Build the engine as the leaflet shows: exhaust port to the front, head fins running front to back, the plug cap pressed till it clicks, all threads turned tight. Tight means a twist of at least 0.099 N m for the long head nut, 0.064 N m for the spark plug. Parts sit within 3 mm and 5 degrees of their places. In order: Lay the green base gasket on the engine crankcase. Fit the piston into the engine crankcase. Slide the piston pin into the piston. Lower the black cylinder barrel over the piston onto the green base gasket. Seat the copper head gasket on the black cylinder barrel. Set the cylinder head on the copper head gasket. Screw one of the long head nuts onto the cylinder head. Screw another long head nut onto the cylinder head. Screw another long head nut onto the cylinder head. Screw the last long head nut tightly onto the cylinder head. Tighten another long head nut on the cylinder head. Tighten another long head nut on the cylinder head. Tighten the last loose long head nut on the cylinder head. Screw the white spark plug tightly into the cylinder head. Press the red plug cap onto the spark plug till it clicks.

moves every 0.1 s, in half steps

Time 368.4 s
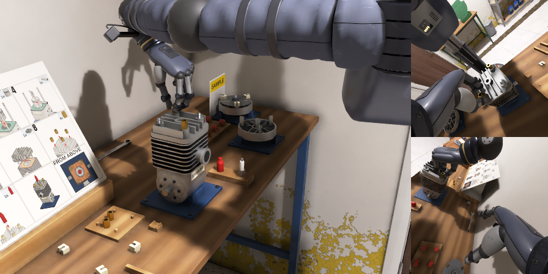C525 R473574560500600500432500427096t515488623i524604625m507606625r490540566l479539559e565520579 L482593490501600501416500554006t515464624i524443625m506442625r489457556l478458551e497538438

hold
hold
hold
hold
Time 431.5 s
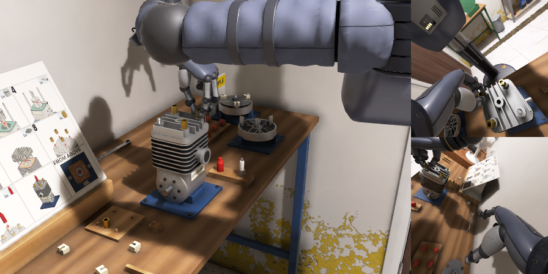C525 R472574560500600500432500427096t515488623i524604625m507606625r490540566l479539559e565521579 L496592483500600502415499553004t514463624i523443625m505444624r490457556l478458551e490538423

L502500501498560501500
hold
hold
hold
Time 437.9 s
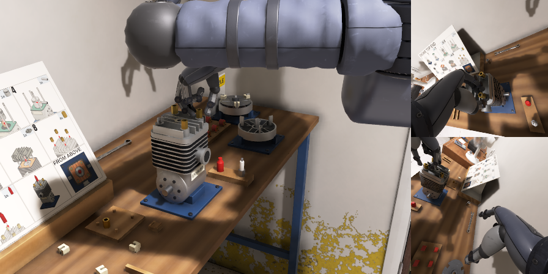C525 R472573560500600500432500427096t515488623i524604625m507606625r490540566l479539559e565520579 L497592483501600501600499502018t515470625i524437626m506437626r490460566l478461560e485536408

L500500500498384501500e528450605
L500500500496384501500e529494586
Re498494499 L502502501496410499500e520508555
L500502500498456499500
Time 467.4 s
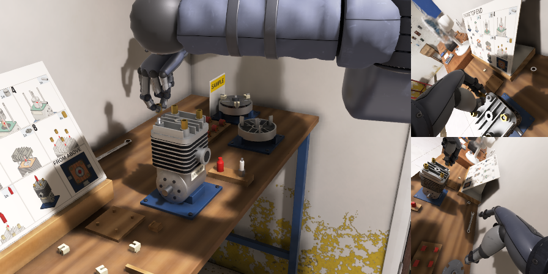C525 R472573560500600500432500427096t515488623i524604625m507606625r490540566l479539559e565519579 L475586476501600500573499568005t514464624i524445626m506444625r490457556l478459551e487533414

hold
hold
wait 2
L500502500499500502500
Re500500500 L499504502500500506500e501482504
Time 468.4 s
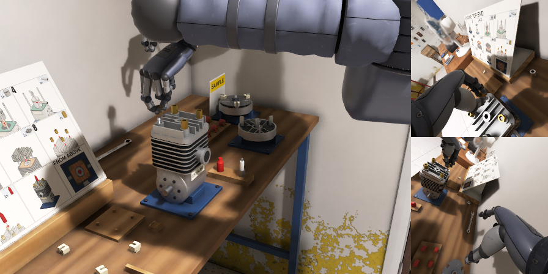C525 R472573560500600500432500427096t515488623i524604625m507606625r490540566l479539559e565520579 L475588476495600501573503568005t514464624i524445626m506444625r490457556l478459551e487529415

L500516500499500502500e502488507
L500514500e502488507
L500512500e501486502
L500510500e501486502
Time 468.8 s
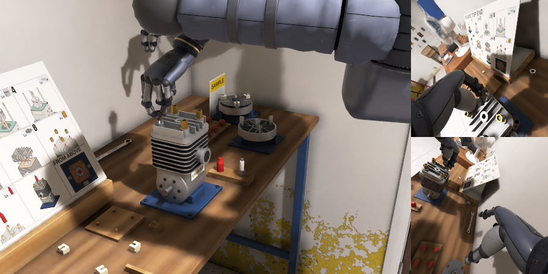C525 R472573560500600500432500427096t515488623i524604625m507606625r490540566l479539559e565519579 L475591476494600500573504568005t514464624i524445626m506444625r490457556l478459551e487527416

L500508500e503482505
L500506500t502494498e502482501
Lt502495499i499503499r500500501l500500501e501490502
Lr500501502
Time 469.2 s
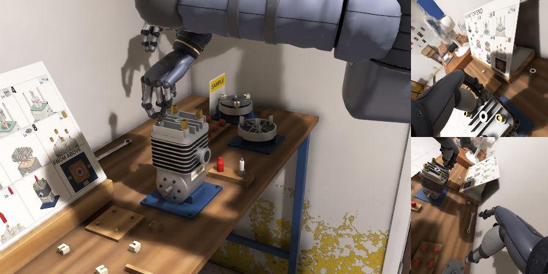C525 R472573560500600500432500427096t515488623i524604625m507606625r490540566l479539559e565519579 L475591476494600500573504568005t514464624i524445626m505444625r490457556l478459551e488525417

Ll501500502
hold
hold
hold
Lt502494498
Lt502493498i499504499
Lr500500499l500500499
Lt502493498m500504498
Lr500499498
Ll500500499
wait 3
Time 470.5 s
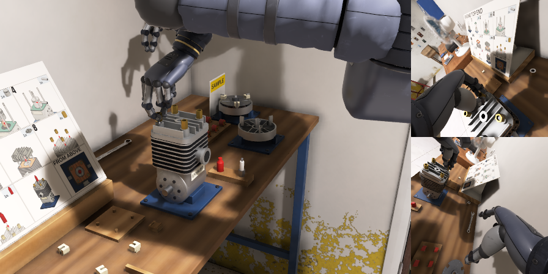C525 R472573560500600500432500427096t515488623i524604625m507606625r490540566l479539559e565519579 L475591476494600500573504568005t515464624i524445626m505444625r490457556l478459551e488525417

hold
L498504499500508500500
L498504499500548500500t502489496i499506497m500506497
L499504498500590500500e488464430
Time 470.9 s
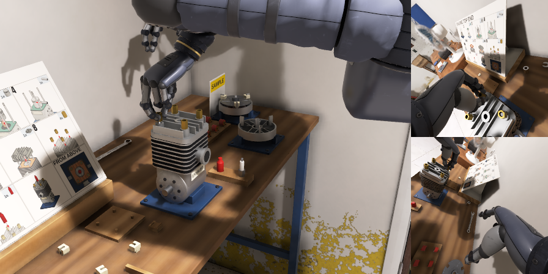C525 R473573560500600500432500427096t515488623i524604625m507606625r490540566l479539559e565519579 L475592476494600501587504549004t515464624i524446625m505444625r490457556l478459551e487524414

L499504498502610501500t502488496i499506498
L499504498500614500500e492466392
L499502498500616500500
L499502498500614500500e505482388
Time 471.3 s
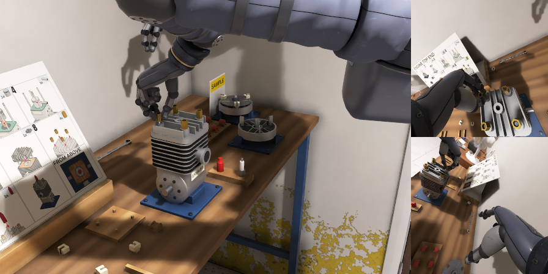C525 R472573560500600500432500427096t515488623i524604625m507606625r490540566l479539559e565519579 L475592476498600505594504467003t515464624i525446626m505445624r490457556l478459551e485518393

L499504498502606501500
L499504498500598500500e514476433
L498504499500582500500
L498504499502560499500t500489496i497507497e512460487
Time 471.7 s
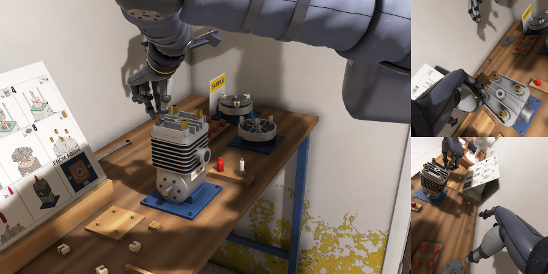C525 R472573560500600500432500427096t515488623i524604625m507606625r490540566l479539559e565520579 L475592475501600506553504415003t516463624i525445626m505445624r490457556l478459551e487514379

L498504499501548498500
L498504499500544500500
L498502501500542500500e500504494
L498502501500544500500e491558473
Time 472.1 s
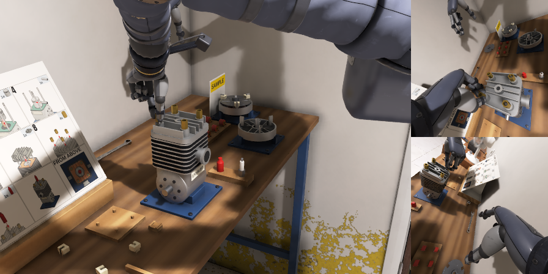C525 R473573560500600500432500427096t515488623i524604625m507606625r490540566l479539559e565519579 L475592476504600505523504403004t516464624i524445626m505445624r490457556l478459551e488510379

L498502499500550500500e487594470
L498502499502558501500e491606479
Re500496500 L498502499502560501500e491602495
L498502499500566500500
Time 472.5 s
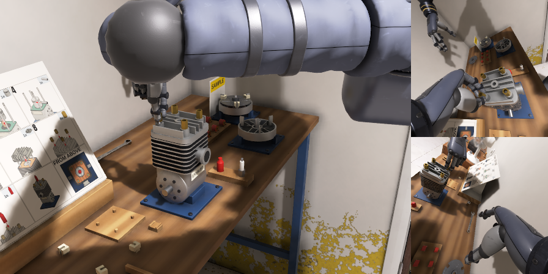C525 R472573560500600500432500427096t515488623i524604625m507606625r490540566l479539559e565520579 L475591475506600504482505402004t516463624i524444626m505445624r490457556l478459551e486531375

L498504501500584500500
L498504501499600502500t499489496m501505498
L498504501499610502500
L498504501500614500500e499500628
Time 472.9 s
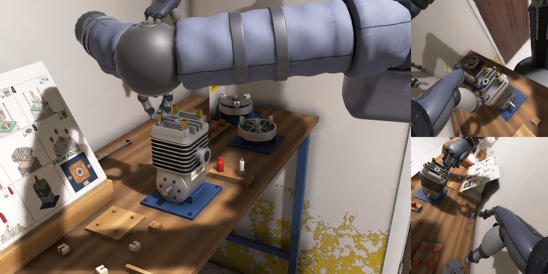C525 R472573560500600500432500427096t515488623i524604625m507606625r490540566l479539559e565519579 L475592476506600500420505441004t516463623i524444626m506444625r490457556l478459551e485540391

L499504502498616499500
L499504502498616501500
L500504500499616504500e528480628
L500504500499614504500e534466606
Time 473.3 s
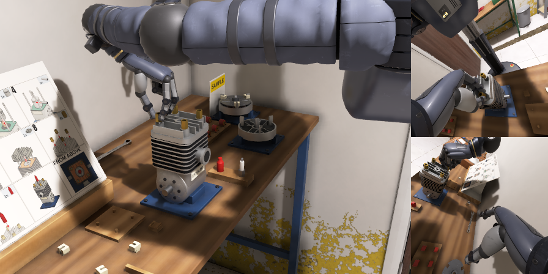C525 R472573560500600500432500427096t515488623i524604625m507606625r490540566l479539559e565519579 L475592476504600496403505522004t516463623i524444626m506445625r490457556l478459551e489539419

L500504500498608501500e535450586
Re500502500 L500502500498598501500t498489497i499508497e529444564
L498502499499568502500
L497502497499530502500
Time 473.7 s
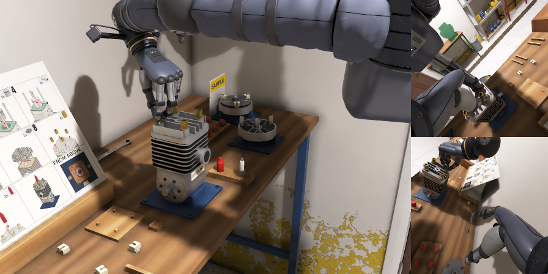C525 R473573560500600500432500427096t515488623i524604625m507606625r490540566l479539559e565520579 L475592476500600494432505573004t515463624i525445625m506444625r490457556l478459551e494530433

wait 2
L498504499
hold
Lt502489496i498506498
hold
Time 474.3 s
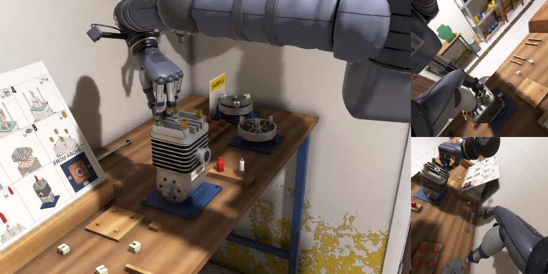C525 R472573560500600500432500427096t515488623i524604625m507606625r490540566l479539559e565520579 L475592476500600494432505573003t513463624i525446625m507443625r490457556l478459551e494530433

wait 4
Lt503489496m499507497
hold
hold
Lt503491497i498505498
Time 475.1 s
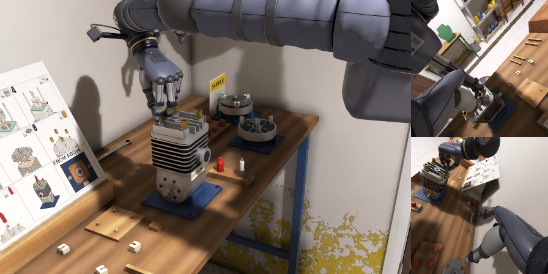C525 R472573560500600500432500427096t515488623i524604625m507606625r490540566l479539559e565520579 L475592476500600493432505573003t514463623i525446625m506443625r490457556l478459551e494530433

Lt503490497i498506498m500508497
hold
hold
Lt503488497
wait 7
Lt504489496m500508496
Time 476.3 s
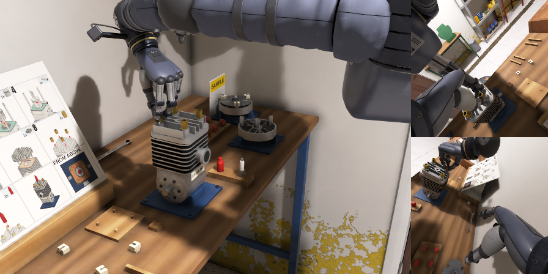C525 R472573560500600500432500427096t515488623i524604625m507606625r490540566l479539559e565520579 L475592476500600494432505573003t514463624i525446626m506444625r490457556l478459551e494530433

hold
hold
Lt503491497i498505498m500506497
Lt501497499i499502499m500502499
Lt500501500i500499500m500499500
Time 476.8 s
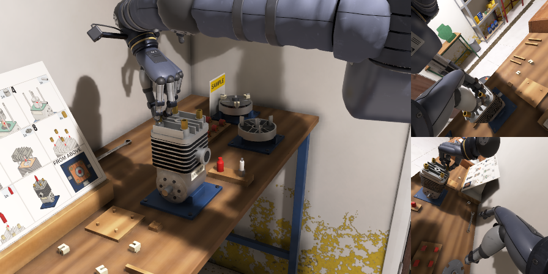C525 R472573560500600500432500427096t515488623i524604625m507606625r490540566l479539559e565520579 L475592476500600494432505573005t515464624i525445626m506444625r490457556l478459551e494530433

Lt500502500i500498500m500498500
Lt500503500i500497500m500496500
Lt500504500i500496500m500495500
Lt500505500i500492499m500494500r500502503l500500503
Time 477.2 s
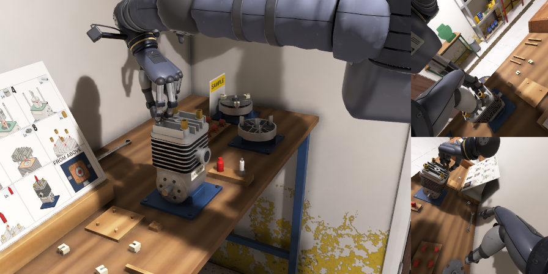C525 R472573560500600500432500427096t515488623i524604625m507606625r490540566l479539559e565520579 L474592476500600493432505573013t514468624i525441626m506439625r490457556l478459551e494530433

Lt500503500i499493500m500495500r500503504l500501503
Li499496500m500498500r500501505l501502506
Lt501500500r500501503
L500502500500492500500i500501500m500501500r500500502l500500503
